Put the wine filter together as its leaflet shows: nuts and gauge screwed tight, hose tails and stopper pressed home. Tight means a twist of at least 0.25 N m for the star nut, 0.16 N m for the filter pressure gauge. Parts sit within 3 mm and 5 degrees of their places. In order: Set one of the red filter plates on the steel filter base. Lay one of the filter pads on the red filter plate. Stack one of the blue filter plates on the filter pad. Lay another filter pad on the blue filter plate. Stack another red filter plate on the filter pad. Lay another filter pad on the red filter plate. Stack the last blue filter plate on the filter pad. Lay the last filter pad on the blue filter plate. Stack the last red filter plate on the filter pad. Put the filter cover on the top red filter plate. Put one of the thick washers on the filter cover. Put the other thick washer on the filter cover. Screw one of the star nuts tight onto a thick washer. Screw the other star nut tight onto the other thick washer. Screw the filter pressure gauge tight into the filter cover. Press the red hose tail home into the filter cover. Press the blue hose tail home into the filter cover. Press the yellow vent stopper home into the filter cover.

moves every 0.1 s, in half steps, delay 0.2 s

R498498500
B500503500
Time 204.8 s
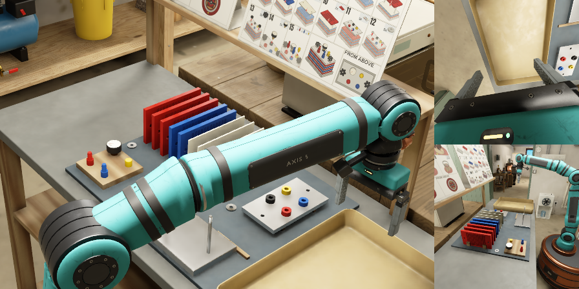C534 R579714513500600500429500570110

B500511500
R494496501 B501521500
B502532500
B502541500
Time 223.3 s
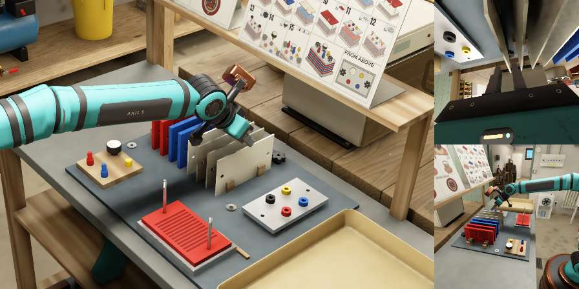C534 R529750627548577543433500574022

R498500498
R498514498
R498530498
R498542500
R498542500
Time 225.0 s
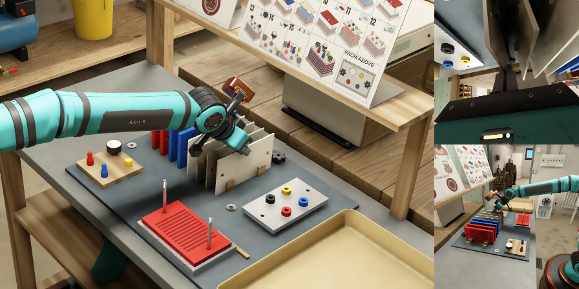C534 R529756627548576543433500574003

R498362500
R497362496500500498500
R493384485499498484500
R488410472497496466500
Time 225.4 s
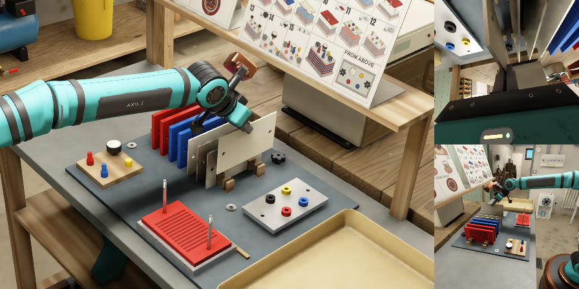C534 R529736627548576543433500574003

R481438455493494446500
R474456440488490431500
R468472431485486424500
R461480428484480422500
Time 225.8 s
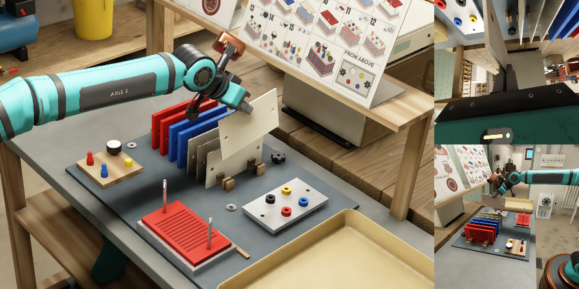C534 R527723620565563543433520572003

R457488429483476424500
R455494427481472426500
R453500426479470427500
R450504424477470427500
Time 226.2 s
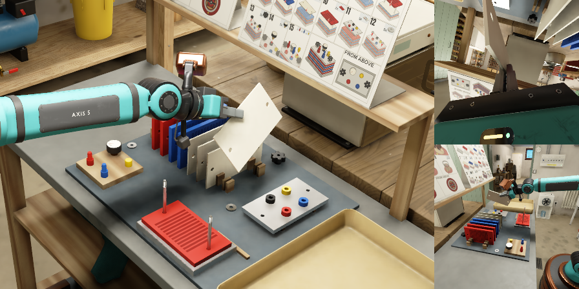C534 R521721608581533548442555560003

R450506422477470427500
R447510421476468429500
R443516420474464432500
R439524418473460436500
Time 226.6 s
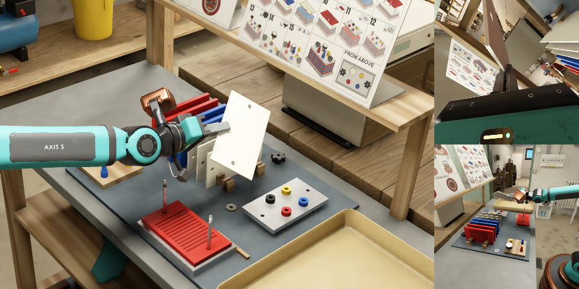C534 R512723593578502562466586539003

R435532417470454441500
R432540416469450447500
R430550414471446455500
R429556412472442463500
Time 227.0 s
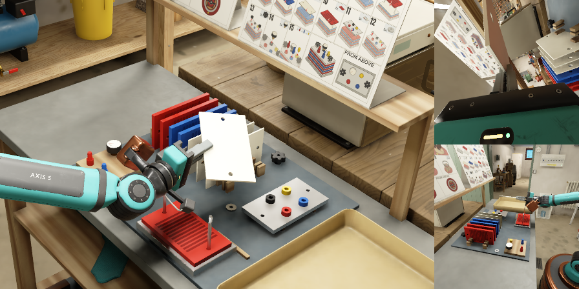C534 R503727581561491579489597520003

R432568414476438474500
R434578415481438485500
R448574433487448496500
R467558456492466502500
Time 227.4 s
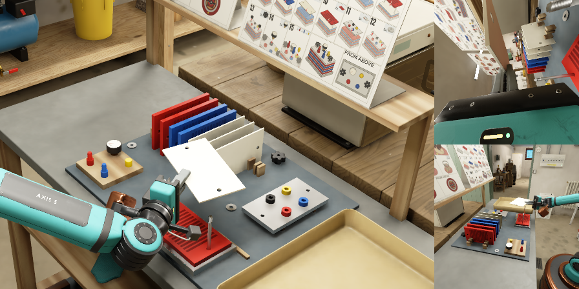C534 R491739567529496596503600504003

R484534479496482503500
R495518493498492502500
hold
hold
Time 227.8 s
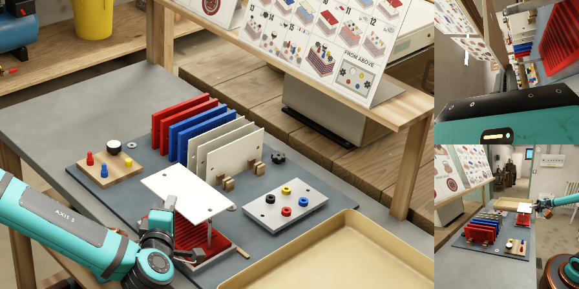C534 R487747561514499599501600500003

hold
R500500502500502502500
R501502504
R501506504500502502500
R500508502
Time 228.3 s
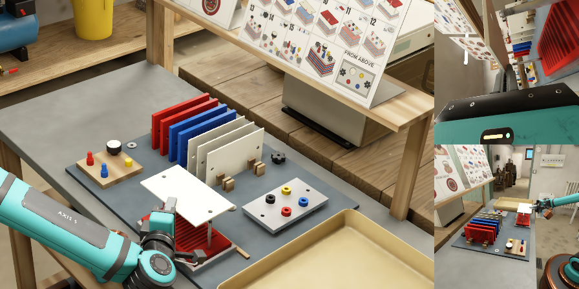C534 R487748561514500599500600500003

R500514500
R498520500
R498530500
R498534500
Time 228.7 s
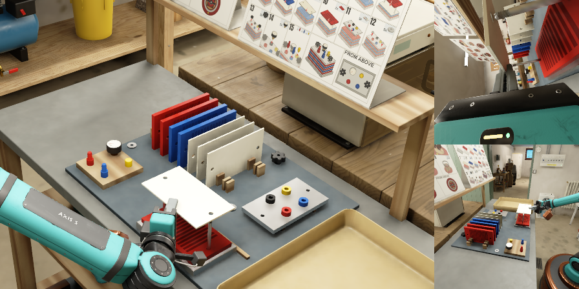C534 R487750562514500599500600500003

R498526498
R498514498
hold
hold
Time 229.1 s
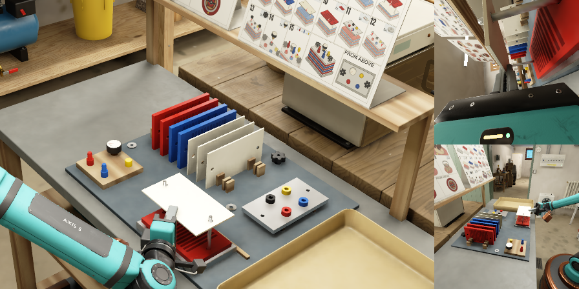C534 R487755562514498599500600502003

hold
R498492498
R498484498
R498482498
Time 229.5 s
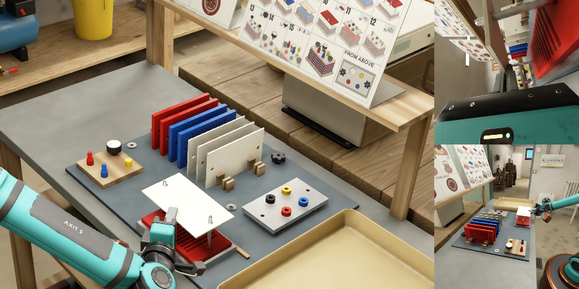C534 R487755562514498599499600502003

hold
R498492500
R498494500
hold
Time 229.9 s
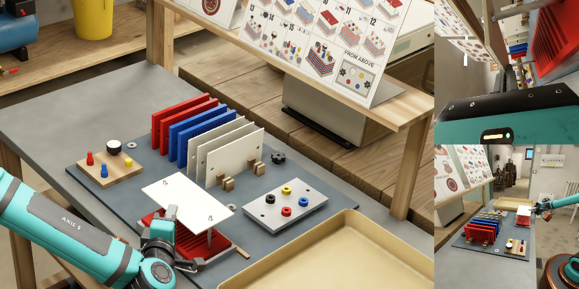C534 R487753561514500599500600500003

hold
hold
R498500498
R496504499500498500500
R496510499
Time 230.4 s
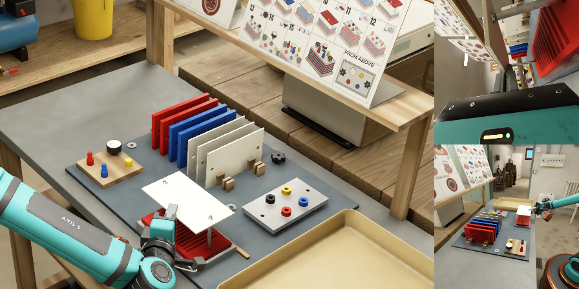C534 R487753562514500599500600500003

R498516500
R498514500
hold
hold
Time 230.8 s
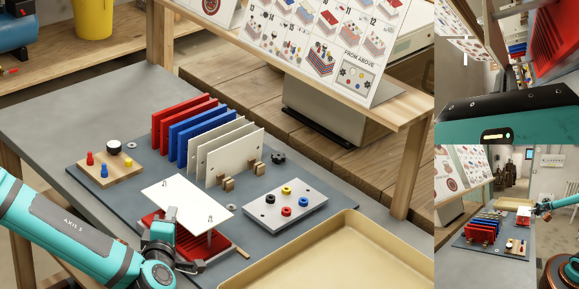C534 R487755562513500599500600500003

R498498498
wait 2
R498514500
R498530500
R498542500
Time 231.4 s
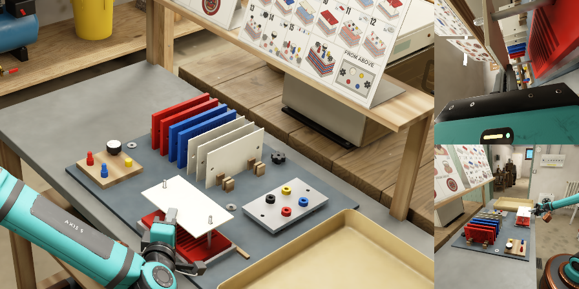C534 R487756561513500599500600500003

R498542498
R498530498
hold
hold
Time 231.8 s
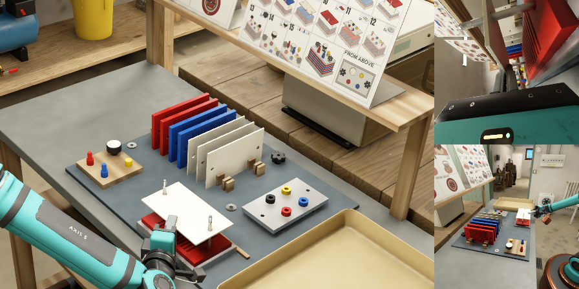C534 R487762561513500599500600501003

hold
hold
R498498500500500500540
R498498500500500500540
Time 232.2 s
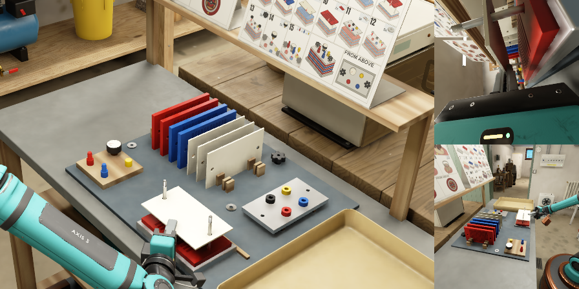C534 R487764561513500599500600500003

R498498500500500500534
hold
hold
hold
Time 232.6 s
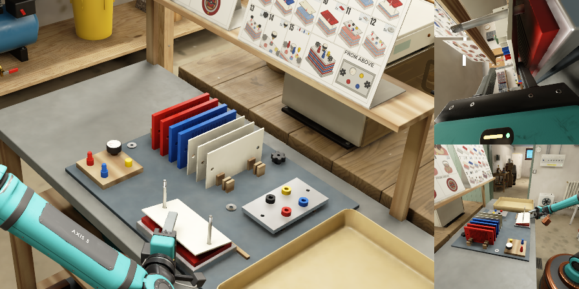C534 R487764561513500599499600500048

R491498494
R480502484
R466506472
R456508464
R454498462500502498500
R456484464499508494500
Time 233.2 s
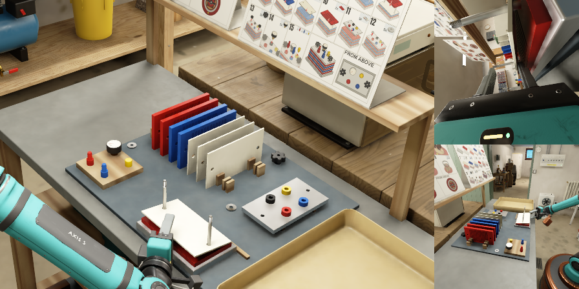C534 R484765558514500599499600500048

R460460475498516490500
R464436491497526486500
R475420519498536490478
R490414551504544497500
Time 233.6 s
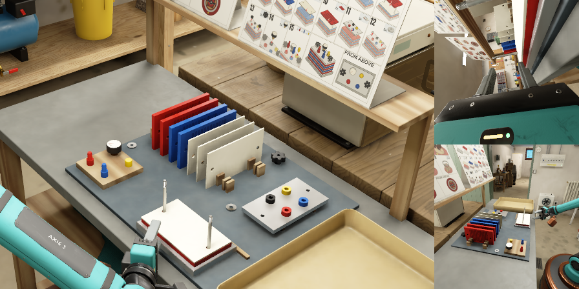C534 R477762553519500598503600500048

R503418575512544508500
R511430586518538519500
R518444588522530526500
R524456591523526532500
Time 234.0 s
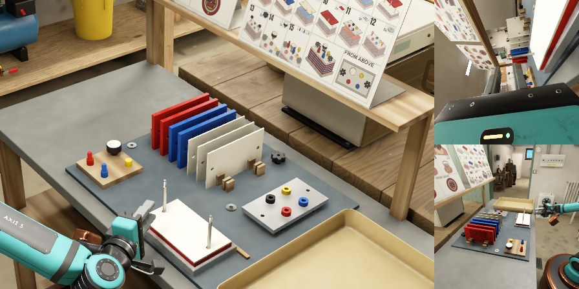C534 R476748562541497591504600501026

R527464595524522536500
R529468596524520540500
R532472600523520544500
R535476603522520549500
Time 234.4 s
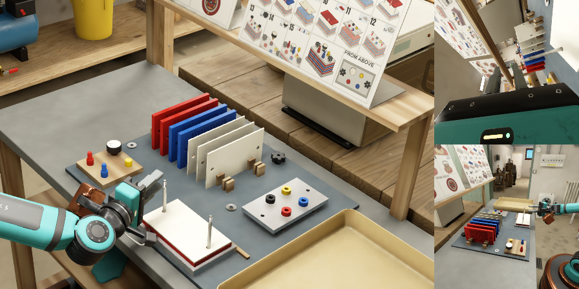C534 R480741577556495583486598515026

R536480611523522555500
R538486619522522561500
R539492625520524567500
R540498629516524572500
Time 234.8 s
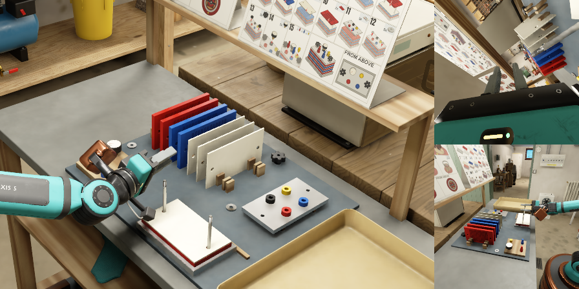C534 R487736597567504574459585533026

R538502627515524575500
R537506625514526573500
R536508621512530571500
R536512619510532571500
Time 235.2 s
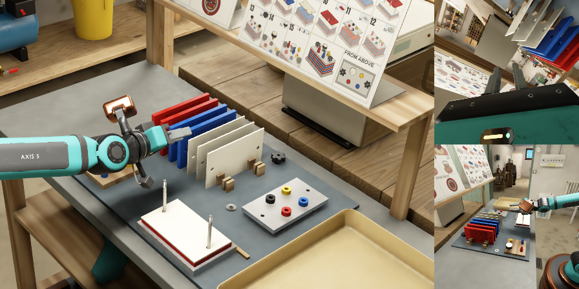C534 R494736618571528565434558548026

R535516615508534570500
R535524613506534570500
R531534606503532569500
R527546597501526565500
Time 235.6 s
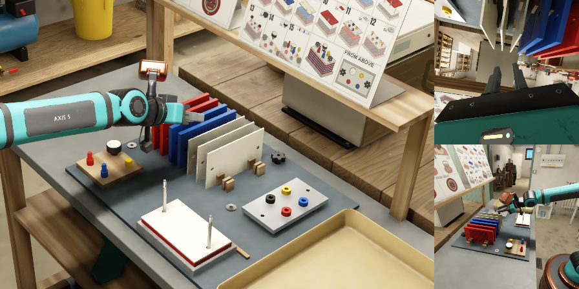C534 R499739636567551554427530562026

R520550580499520555500
R513544553497512537500
R505532525498508521500
R502518508
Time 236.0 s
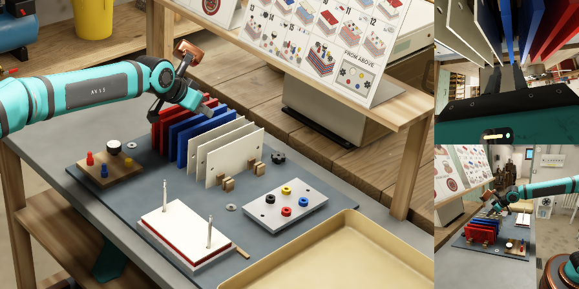C534 R504748653550574544432502574026

R500508500
hold
R500500498
hold
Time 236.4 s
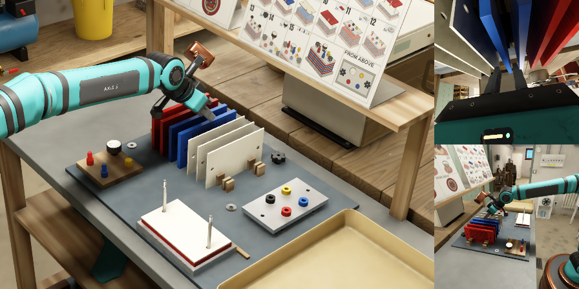C534 R504750654548576543434500575026

hold
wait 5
R499512496
R499528496500498502500
R500540498
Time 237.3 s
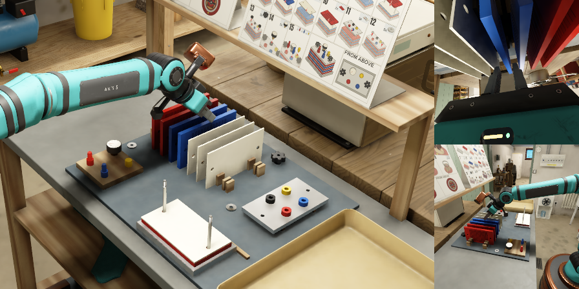C534 R505751654548576543433500575026

R498540498
R498528500
R498514498
hold
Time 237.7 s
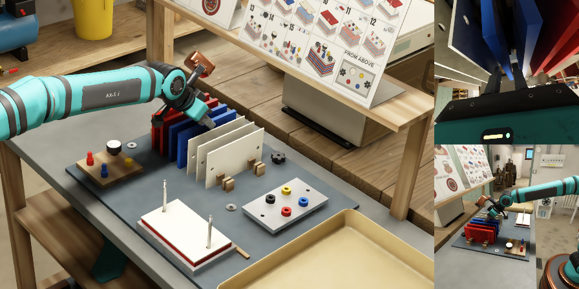C534 R505757654547577543433499574026

R498500498500500500475
hold
hold
hold
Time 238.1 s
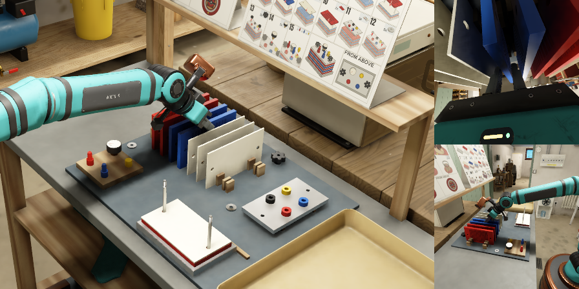C534 R505758654547577543433500574012

R500496498
R500480498
R500456498
R498414498
R498380498
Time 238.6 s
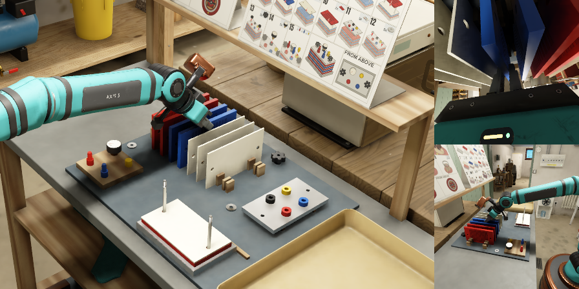C534 R505755654547577543433499574012

R498358498
R499354496501500496500
R499368486505498485500
R498388470506494470500
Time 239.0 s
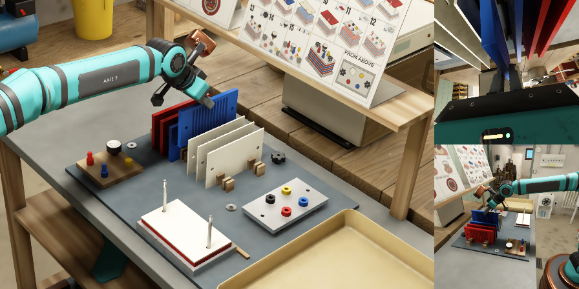C534 R505735654547577543433500574012

R497414445507488452500
R495438424504482436500
R492462408500476427500
R486480401495474424500
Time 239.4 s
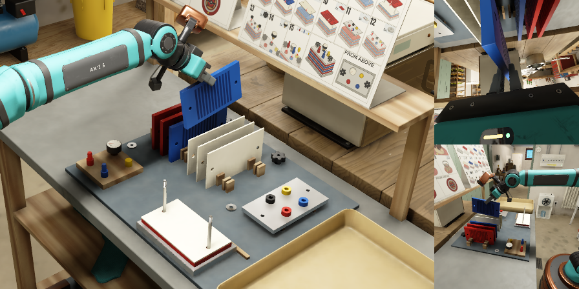C534 R505719647561562549430514570012

R484494397491472424500
R482502398489470427500
R479510396488468427500
R479516392484470428500
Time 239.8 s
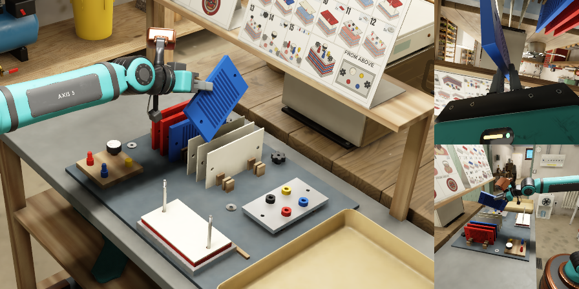C534 R503717630574533559433547558012

R476524389482470428500
R477526384480472429500
R475532383478470433500
R473538385475468436500
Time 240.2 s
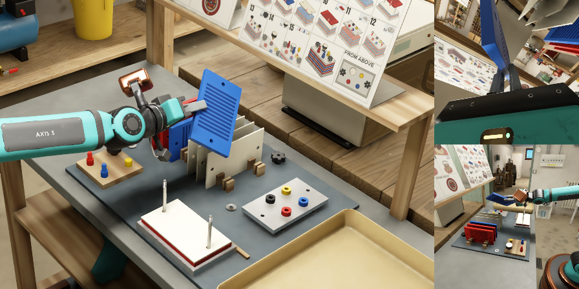C534 R500721611571508570451577541012

R471542387475466444500
R472546389476466450500
R472548391477466456500
R473550393478464462500
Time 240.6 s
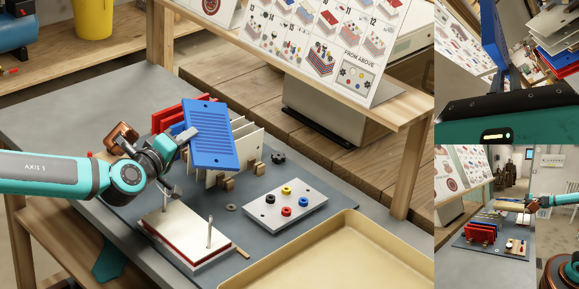C534 R495728592556496583476595521012

R473554393479462465500
R472556391482458471500
R472560391486454478500
R478552409491460485500
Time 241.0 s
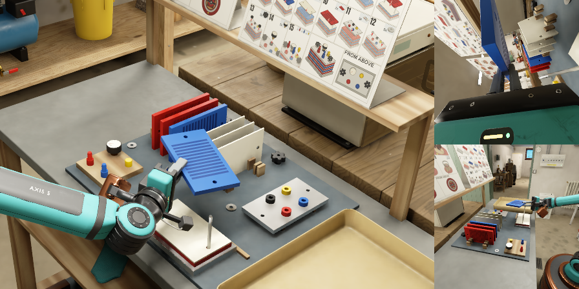C534 R490738574535498594494600505012

R485538436496470493500
R493522465499482496500
hold
R501500496
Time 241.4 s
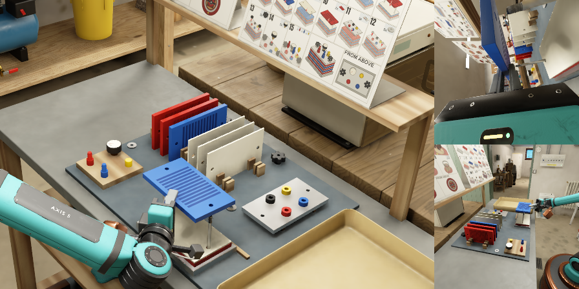C534 R487746561515500599500600500012

hold
hold
R498500500
R498506500
R498516498502500500500
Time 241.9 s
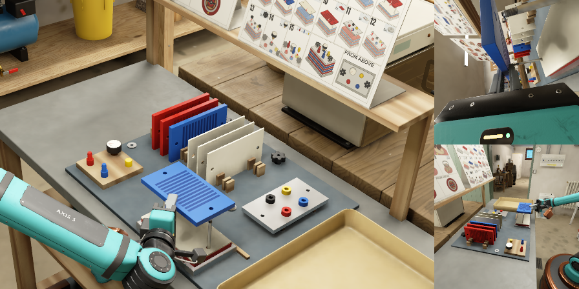C534 R487747561514500599500600500012

R498524498
R498532498
R498536500
R500528500
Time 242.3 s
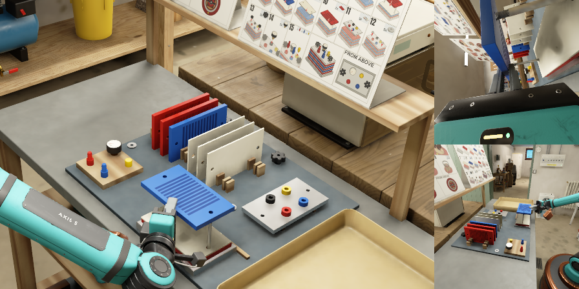C534 R487751561514500599500600500012

hold
hold
hold
hold
